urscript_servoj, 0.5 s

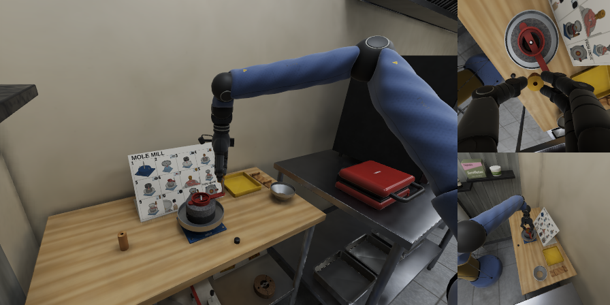R joints 129 20 -123 95 -70 34 -168, 801 -85 254, 0 -1 -100, 85 -53 0, 23, tips 0 -23 176, 15 22 178, -15 23 178. Torso joints 623. Base. Camera 146 287 666, 78 -49 -39, -51 -86 5
servoj([2.2468, 0.3495, -2.1386, 1.6526, -1.2291, 0.5941, -2.9295])
rq_move(217)
set_thumb([0.000, -0.023, 0.176])
set_index([0.015, 0.022, 0.178])
set_middle([-0.015, 0.023, 0.178])
set_torso([0.623])
set_base([0.000, 0.000, 0.0000])

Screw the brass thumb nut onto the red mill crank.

servoj([2.1751, 0.2702, -2.1346, 1.5931, -1.1768, 0.5622, -2.9156])
rq_move(242)
set_thumb([0.000, -0.011, 0.172])
set_index([0.015, 0.013, 0.175])
set_middle([-0.015, 0.012, 0.174])
set_base([0.000, 0.000, -0.0001])
